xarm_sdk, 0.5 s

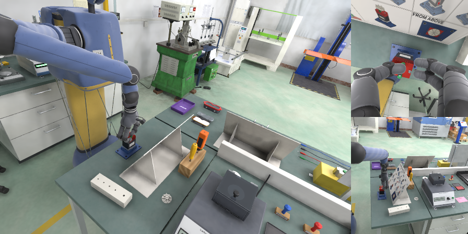R 660 -249 127, -1 1 -100, 20 -98 -1, 17, tips 0 -20 156, 15 20 160, -15 20 160. Base. Camera 1223 -786 826, -40 72 -57, 81 57 15
arm.set_servo_cartesian([660.2, -249.2, 127.0, -179.2, 0.7, 11.8])
arm.set_gripper_position(93)
arm.move_thumb(0.0, -19.5, 155.5)
arm.move_index(15.2, 19.6, 160.2)
arm.move_middle(-15.2, 19.9, 160.4)
base.move(0.0, 0.0, 0.0)

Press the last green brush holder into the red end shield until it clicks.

arm.set_servo_cartesian([660.5, -250.8, 114.8, -179.8, 0.8, 11.8])
arm.set_gripper_position(116)
arm.move_thumb(0.0, -23.8, 162.5)
arm.move_index(15.2, 19.4, 160.0)
arm.move_middle(-15.2, 20.4, 160.2)
